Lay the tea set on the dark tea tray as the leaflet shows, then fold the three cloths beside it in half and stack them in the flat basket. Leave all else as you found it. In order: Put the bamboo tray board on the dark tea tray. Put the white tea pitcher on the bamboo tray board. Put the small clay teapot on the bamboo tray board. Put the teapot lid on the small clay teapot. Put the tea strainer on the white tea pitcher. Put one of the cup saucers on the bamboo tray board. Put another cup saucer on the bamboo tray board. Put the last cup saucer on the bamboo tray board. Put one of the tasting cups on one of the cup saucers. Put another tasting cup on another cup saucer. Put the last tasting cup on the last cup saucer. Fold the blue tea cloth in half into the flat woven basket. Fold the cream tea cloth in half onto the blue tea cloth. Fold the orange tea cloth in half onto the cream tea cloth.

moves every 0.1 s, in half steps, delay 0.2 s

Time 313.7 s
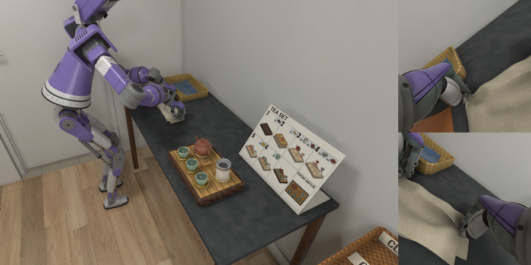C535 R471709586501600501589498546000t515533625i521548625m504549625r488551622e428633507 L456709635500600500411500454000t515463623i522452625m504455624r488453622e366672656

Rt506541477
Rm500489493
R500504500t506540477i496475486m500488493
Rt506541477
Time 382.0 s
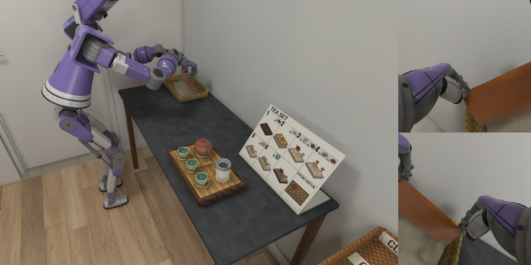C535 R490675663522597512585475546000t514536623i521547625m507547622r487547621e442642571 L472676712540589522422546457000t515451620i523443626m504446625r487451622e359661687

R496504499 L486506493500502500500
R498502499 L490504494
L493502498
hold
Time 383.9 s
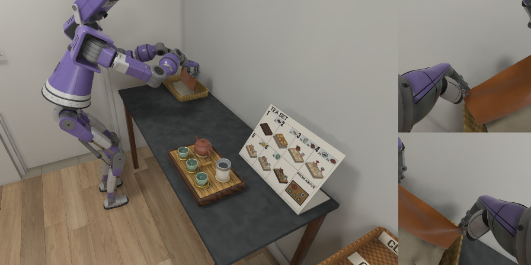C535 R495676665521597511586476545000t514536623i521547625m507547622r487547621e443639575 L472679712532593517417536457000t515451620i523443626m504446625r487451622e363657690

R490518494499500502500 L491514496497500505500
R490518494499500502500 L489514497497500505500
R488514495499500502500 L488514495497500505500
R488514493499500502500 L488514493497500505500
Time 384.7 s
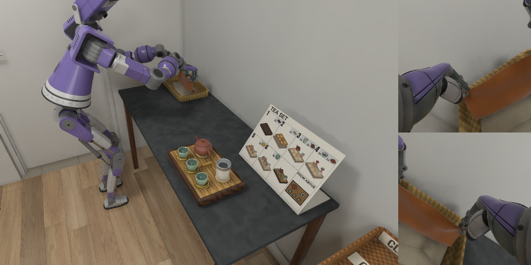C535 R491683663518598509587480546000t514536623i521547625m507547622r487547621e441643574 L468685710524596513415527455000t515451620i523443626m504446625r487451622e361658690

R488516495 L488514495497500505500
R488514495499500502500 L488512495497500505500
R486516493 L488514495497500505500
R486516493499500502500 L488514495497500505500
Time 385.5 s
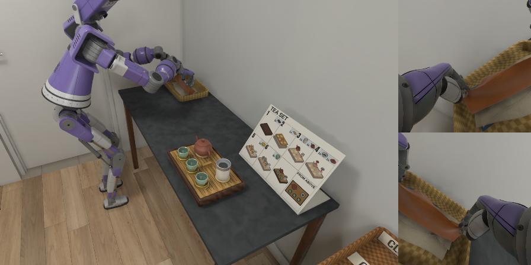C535 R485689660514599507587484546000t514536623i521547625m507547622r487547621e439647571 L463691708518598509413520454000t515450620i523443626m504446625r487451622e359659689

R493506498 L496506499499500502500
L498502500
hold
R500502500
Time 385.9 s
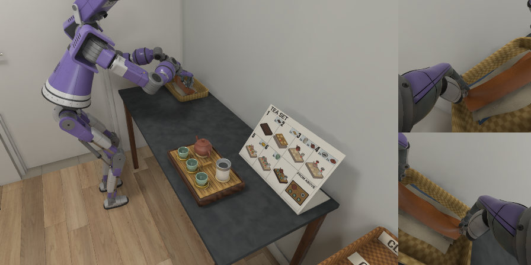C535 R483691659513599506587486546000t514536623i521547625m507547622r487547621e439648570 L461693707515598508413518454000t515450620i523443626m504446625r487451622e358660689

hold
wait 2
R498502500 L498502499
R498504499499500502500e504494499 L495504497499500502500
R493508498497500505500 L493506496
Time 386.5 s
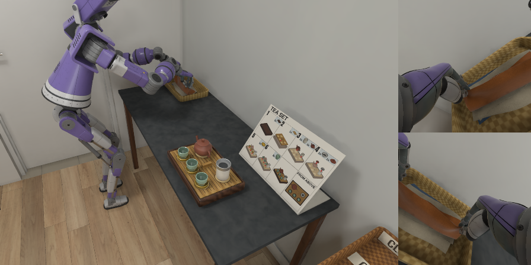C535 R483692659513599506587486546000t514536623i521547625m507547622r487547621e439648570 L461693707515599508413517454000t515450620i523443626m504446625r487451622e358660689

R493510496 L490508494499498504500
R490512494499500504500 L488512495497498505500
R490512494497500505500 L488512493497500505500
R490512494497500505500 L488512493497500505500
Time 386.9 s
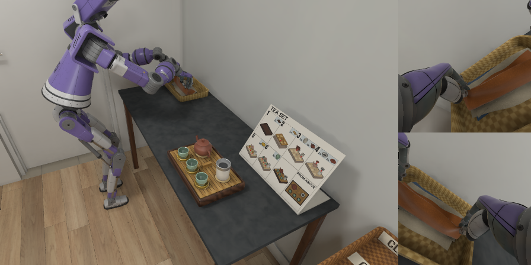C535 R481694658510599505588489547000t514536623i521547625m507547622r487547621e439648570 L459695706513599507413515453000t515450620i523443626m504446625r487451622e357661689

R488512495497500505500 L488510493497500505500
R490512494497500505500 L488510495498500507500
R491512496497500505500 L488510495498500507500
R491514496497500505500 L488510495497500505500
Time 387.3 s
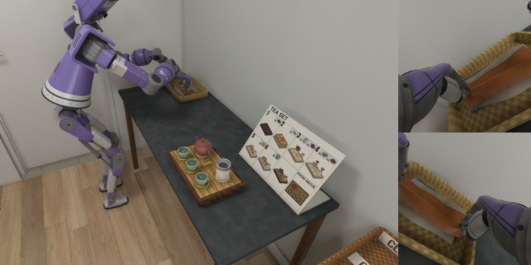C535 R479696657507600503588492547000t514536623i521547625m507548622r487547621e438648569 L457697705510599505412511453000t515450620i523443626m504446625r487451622e356661689

R488514495499500504500 L488512493497500505500
R490512494499500504500 L488512493497500505500
R490510494497500505500 L488510495497500505500
R493510496497500505500 L491508496497500505500
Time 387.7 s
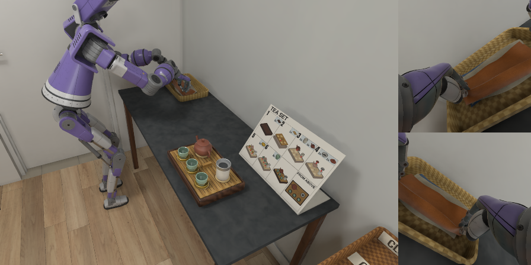C535 R477699656503600502588496547000t514536623i521547625m507548622r487547621e438649569 L454699703506600503412506453000t515450620i523443626m504446625r487451622e355661689

R493508498 L493506496
R496506499t506537480 L495504497499500502500
R498504499 L496502499
R500502500500500502500
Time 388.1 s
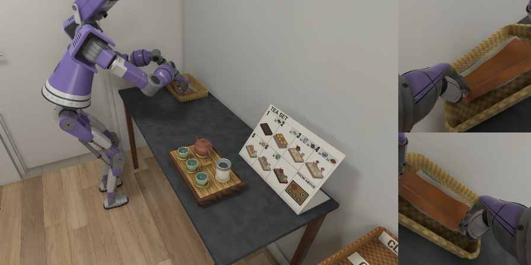C535 R475701655500600500588500547000t514536623i521547625m507548622r487547621e437650569 L452701702502600501412503453000t515450620i523443626m504446625r487451622e354662689

R500500500 L500502500
hold
hold
hold
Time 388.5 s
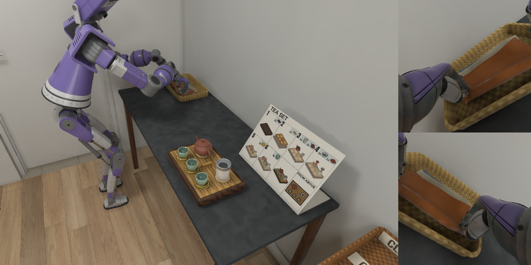C535 R475701655500600500588500547000t514537623i521547625m507548622r487547621e437650569 L451702702502600501412502453000t515450620i523443626m504446625r487451622e354662689

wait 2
R500500500497500503500 L498500499499500504500
R498500499495500505500 L496502499496500507500
R498502499495500505500m498492496 L496502499496500507500
R498504499496502507500 L495504497496500509500
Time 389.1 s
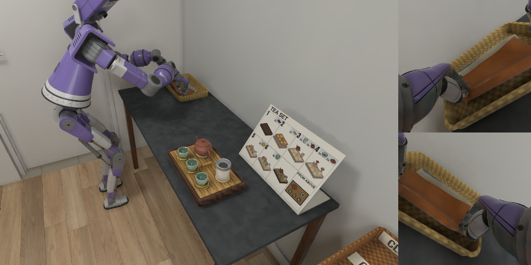C535 R474701655498600499588502547000t514537623i521547625m507548623r487547621e437650569 L451702702500600500412500453000t515450620i523443626m504446625r487451622e354662689

R498502499496502509500 L495504497494500510500
R498502499496500507500 L495502497494500510500
R500502500496500507500 L495502497496500509500
R500502500496500507500 L495504497496500509500
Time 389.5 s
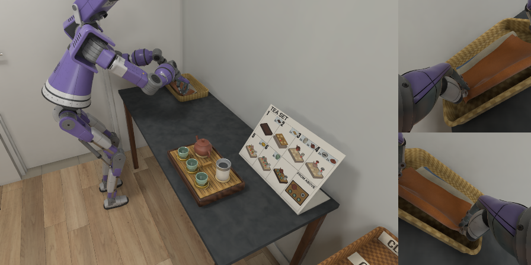C535 R474702654492600495588509546000t514537623i521548625m505548623r487547621e437649571 L450702701493600496412492453000t515450620i523443626m504446625r487451622e357660689

hold
R500500500499500502500 L498500500499500502500
R498500500 L498500500499500502500
hold
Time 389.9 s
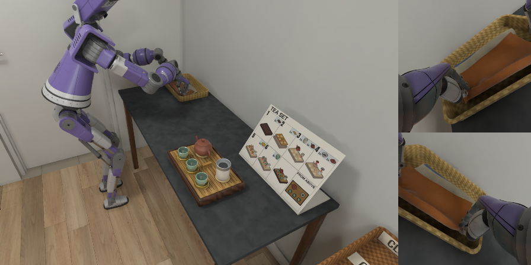C535 R473702654489599493588513546000t514537623i521548625m505548623r487547621e438648573 L449703701488599494413487453000t515450620i523443626m504446625r487451622e358660689

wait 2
Rt506533483i497479488m500494497r500501500 Lt505476485i497524488m501511494r500499500
Rt503518493i499496497m499504500r500509501 Lt502493496i498512494m500502498r500492500
Rt502498500i500512500m499515502r500513501 Lt501515503i499496498m500491500r500488500
Rt501490502i500517502m499515502r500517501 Lt501523504i499491499m500488500r500484500
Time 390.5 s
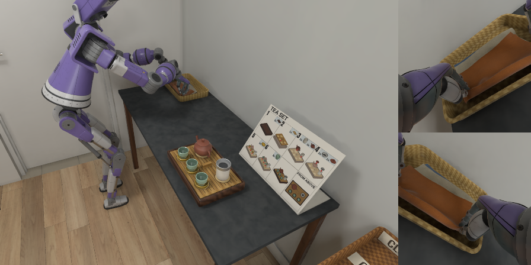C535 R473702654488599493588514546000t514537623i521548625m505548623r487548621e438648573 L449703701488599493413486453000t514450620i522443626m504446625r487451622e358660689

Rt501486503i500518500m499516502r500511499 Lt501526505i498491499m500489500
Rt500489502i500511500m500508501r500507499 Lt500516502i499493500m500494500r500493500
Rt500497500i500503499m500503500 Lt500505500i500498500m500498500
Rr500502500 Lt500499500m500501500
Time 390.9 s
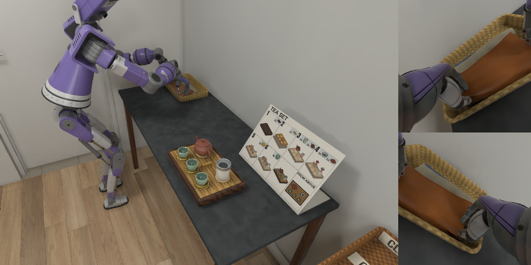C535 R473702654488599493588514546025t515527625i521567625m504567625r487565621e438648573 L449703701487599494413486453026t515474624i521433625m504433625r487434622e358660689

Rm500499500
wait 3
R500498500 L500498500
R502494500 L500494500
R502486500501500498500 L502488500501500498500
R502480500 L502480500501500496500
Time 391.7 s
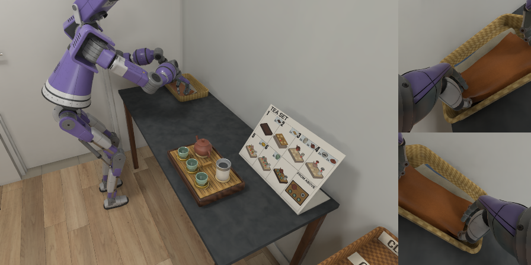C535 R473702654488599493588514546025t515527624i521567625m504567625r487567621e438648573 L449703701487599494413486453025t515473624i521433625m504434625r487433622e358660689

R500478498501500498500 L500476500501500496500
R500476498501498498500e510490491 L500476500501500498500
R500476498503498495500e510490491 L500476498503500497500
R500474498503500495500 L498474500503500495500
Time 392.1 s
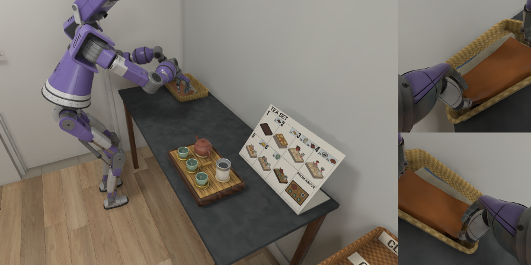C535 R474698654490599494588512546025t515527624i521567625m504567625r487567621e439648572 L449699701490599494412488453025t515473624i521433625m504434625r487433622e358659690

R497474497503500495500 L496474499503500495500
R495474497503500495500 L496474499503500495500
R495474495503500495500 L496474501503500495500e491494513
R495474495501500496500 L496474501503500495500
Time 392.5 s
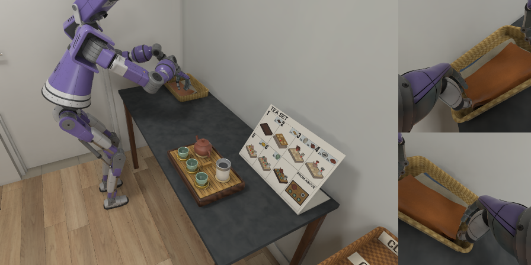C535 R473692654494600497588507547025t515527624i521567625m504567625r487567621e440646569 L448693700493600497412493453024t515473624i521433625m504434625r487433622e356659691

R495476497501500496500 L496474499501500496500
R495478497503500495500 L496476499501500496500
R497480497 L496478499503500495500
R497484497501500498500 L498482499
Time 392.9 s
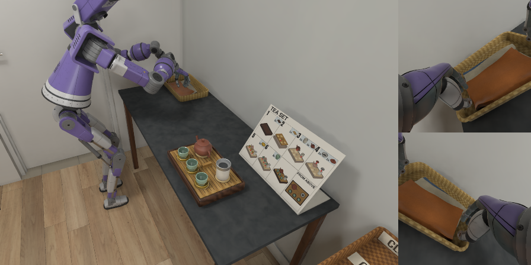C535 R472687653497600498588504547025t515527624i521567625m504567625r487567621e441645567 L448688701497600498412496453024t515473624i521433625m504434625r487433622e355658693

R498488499501500498500 L498486500501500498500
R498492499501500498500 L500490500
hold
R500498500 L500498500
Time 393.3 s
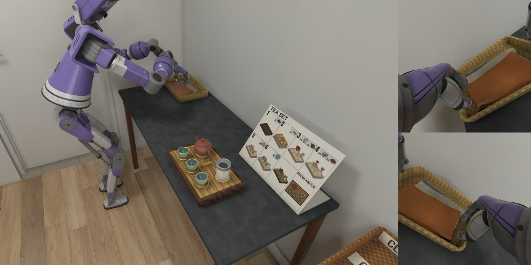C535 R472684652499600499588501547025t515527624i521567625m504567625r487567621e441645566 L447684700500600500412500453024t515473624i521433625m504434625r487433622e354658694

hold
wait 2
L502502500500500498500t500506500i500494500m500493500r500493500
L504504501501500498500t500512500i500488500m500488500r500488500
L508506500503500495500t500517500i500484500m500483500r500484500
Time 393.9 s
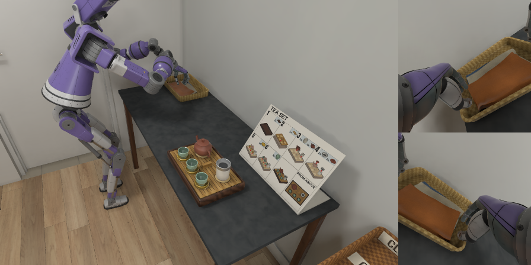C535 R472683652500600500588500547024t515527624i521567625m504567625r487567621e441645566 L447683700500600500412500453024t515473624i521433625m504434625r487433622e354658694

L510508500503500495500t500518500i500482500m500482500r500482500
L511510501503500495500t500518500i500482500m500482500r500483500
L513508501502500493500t500518500i500483500m500482500r500482499
L513508501504500493500t500518498i500484499m500482500r500482499
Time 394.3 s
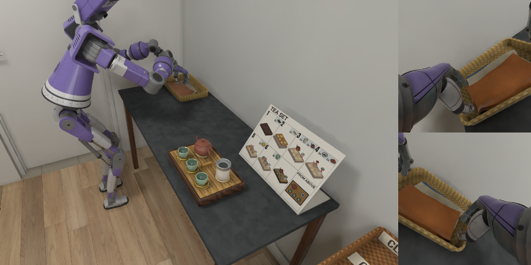C535 R472683652500600500588500547024t515527624i521567625m504567625r487567621e442645566 L449684701503600501412503453057t515489624i521417625m504417625r487417622e354658693

L513510501504502493500i500489499
L513510501502502493500
L513510501502500493500
L513508501504500493500t500501500
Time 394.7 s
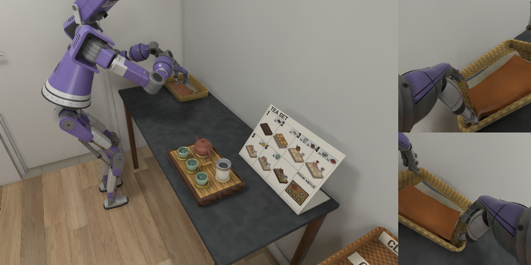C535 R472683652500600500588500547024t515527624i521567625m504567625r487567621e442645566 L452686701508600504412509454096t515511623i521395624m504394625r487394621e354660692

L513508501504500493500
L513510501503500495500
L513510501503500495500
L514510499504502493500
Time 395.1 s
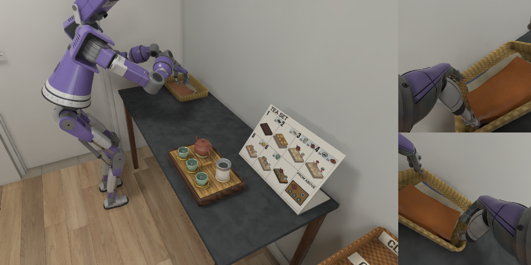C535 R472683652500600500588500547024t515527624i521567625m504567625r487567621e442645566 L455688701513599506412514454096t515512623i521394624m504394625r487393621e354661691

L512510499504502493500
L513510501504500493500
L513510501502500493500
L511510501502500493500
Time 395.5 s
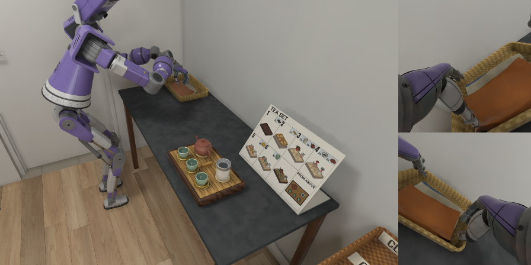C535 R472683652500600500588500547024t515527624i521567625m504567625r487567621e442645566 L458690701517598509413519455096t515512623i521394624m504393625r487393621e354662689

L511510501503500495500
L508514500503500495500
L506514500
L502516501
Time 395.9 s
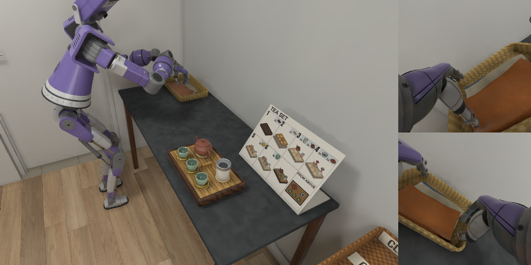C535 R472683652500600500588500547024t515527624i521567625m504567625r487567621e442645566 L460692702521597511414524456096t515512623i521394624m504393625r487393621e354663688

L500516500
L500518500
L500518500
L500516498
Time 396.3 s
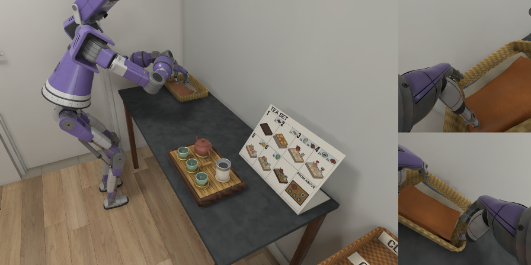C535 R472683652500600500588500547024t515527624i521567625m504567625r487567621e442645566 L461696702523597511414525456096t515512623i521394624m504393625r487393621e354664686

L498516499
L498514500
L500514500
L500510500
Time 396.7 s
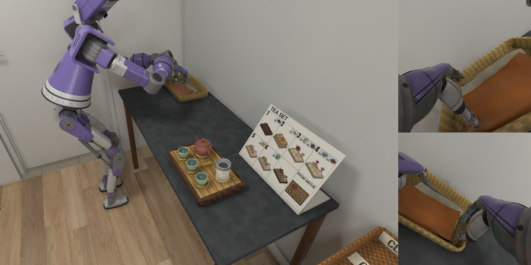C535 R472683652500600500588500547024t515527624i521567625m504567625r487567621e442645566 L461699702523597511414525456096t515512623i521394624m504393625r487393621e354665685

L500508500
hold
hold
hold
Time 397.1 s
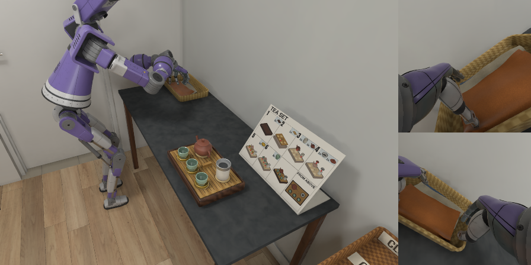C535 R472683652500600500588500547024t515527624i521567625m504567625r487567621e442645566 L461702702523597511414525456096t515512623i521394624m504393625r487393621e353665685

hold
L500504500
L500506500
L500508498501500498500
L500508500
L500508500500500500500
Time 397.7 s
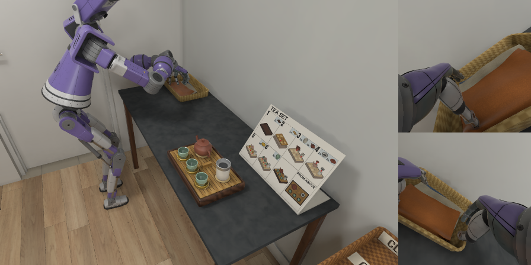C535 R472683652500600500588500547024t515527624i521567625m504567625r487567621e441645566 L461702702523597511414525456096t515512623i521394624m504393625r487393621e354665684

L500506500
L500506500
L500508500
L500508500
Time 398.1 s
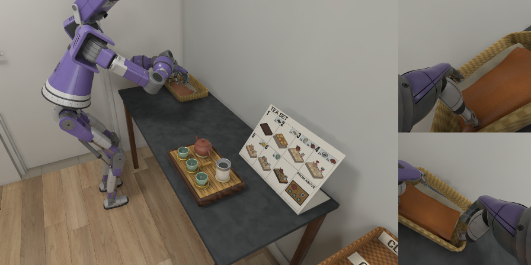C535 R472683652500600500588500547024t515527624i521567625m504567625r487567621e441645566 L461704701523597512414526456096t515512623i521394624m504393625r487393621e353666684

L500506500
L500500500
hold
hold
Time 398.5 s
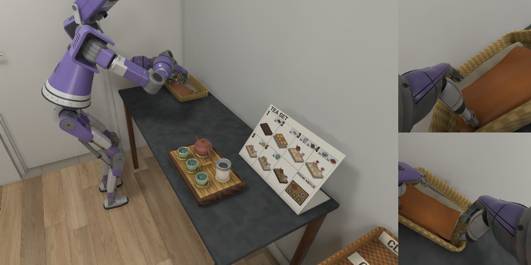C535 R472683652500600500588500547024t515527624i521567625m504567625r487567621e441645566 L461705701523597512414526456096t515512623i521394624m504393625r487393621e353666683

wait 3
L502500501
L507500504
L510500506
L510502506
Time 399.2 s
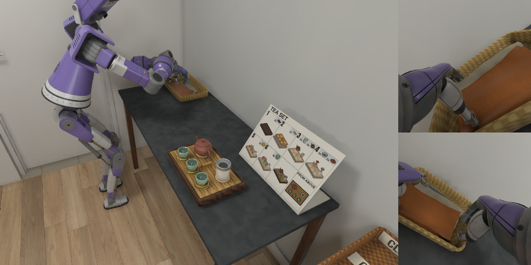C535 R472683652500600500588500547024t515527624i521567625m504567625r487567621e441645566 L461705702523597512414526456096t515512623i521394624m504393625r487393621e353666683

L510500506t500499500
L511500503
L511500503t500498500
L510502506t500498500
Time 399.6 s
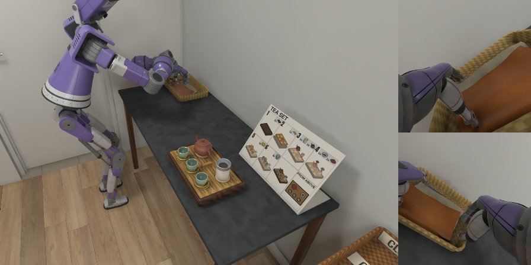C535 R472683652500600500588500547024t515527624i521567625m504567625r487567621e442645566 L463705703523597512414526456096t515513623i521394624m504393625r487393621e356665683

L510502506t500497500
L509500504
L507500504t500497501
hold
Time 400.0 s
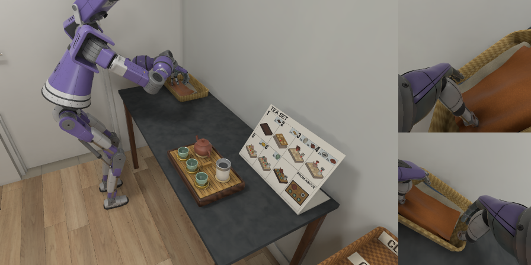C535 R472683652500600500588500547024t515527624i521567625m504567625r487567621e442645566 L465705704523597512414526456096t515511623i521394624m504393625r487393621e358664683

hold
hold
Lt501499500
hold
hold
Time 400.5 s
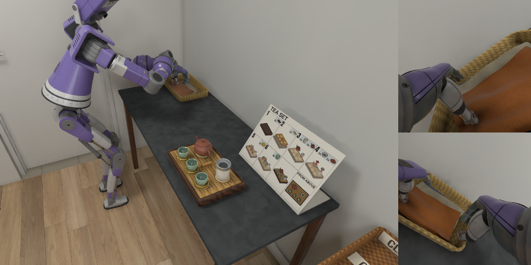C535 R472683652500600500588500547024t515527624i521567625m504567625r487567621e441645566 L466705704523597512414526456096t516509623i521394624m504393625r487393621e359664683

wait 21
L498500499
L495500497
L493502498
L493502496
L491500496
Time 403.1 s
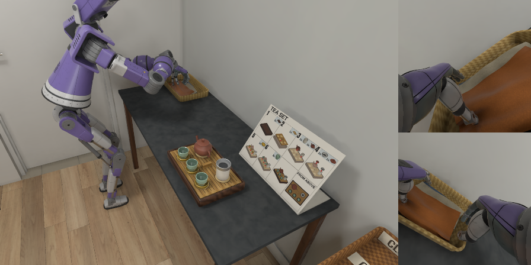C535 R472683652500600500588500547024t515527624i521567625m504567625r487567621e441645566 L466705704523597512414526456096t516508623i521394624m504393625r487393621e358664683

L491500496
L493500496500502500500
L493502496
L493502496
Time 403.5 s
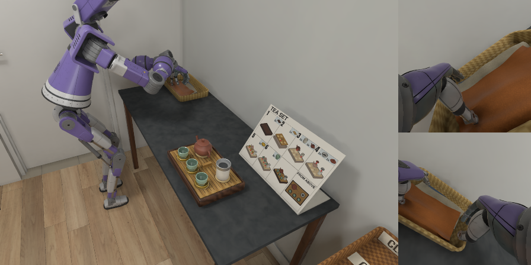C535 R472683652500600500588500547024t515527624i521567625m504567625r487567621e441645566 L464705703523597512414526456096t516508623i521394624m504393625r487393621e356665683

L493500496
L495500497
hold
L498502500
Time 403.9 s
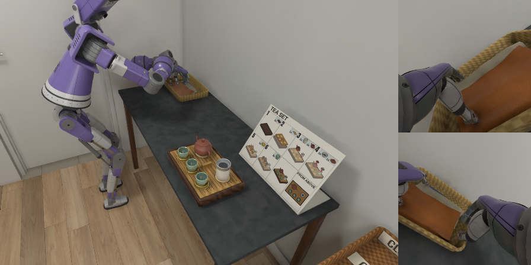C535 R472683652500600500588500547024t515527624i521567625m504567625r487567621e441645566 L462705702523597511414526457096t516507623i521394624m504393625r487393621e354665683

hold
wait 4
L500494500
L500488500500500502500
L502480500t499502500
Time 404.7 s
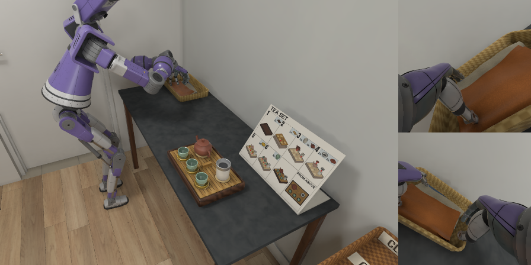C535 R472683652500600500588500547024t515527624i521567625m504567625r487567621e441645566 L462705702523597511414526457096t516507623i521394624m504393625r487393621e354665683

L502472500500500502500t499504500
L500468502499498502500
L499468502499498504500t500502500
L496468501497500505500t500501500
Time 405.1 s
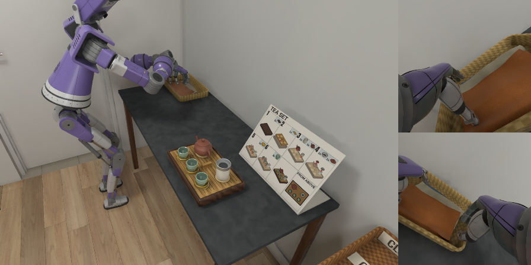C535 R472683652500600500588500547024t515527624i521567625m504567625r487567621e442645566 L462700702522597512413524456096t515511623i521394624m504393625r487393621e355665684

L494468501497500505500
L492468502496500507500
L490470500496500509500
L486472503496500509500
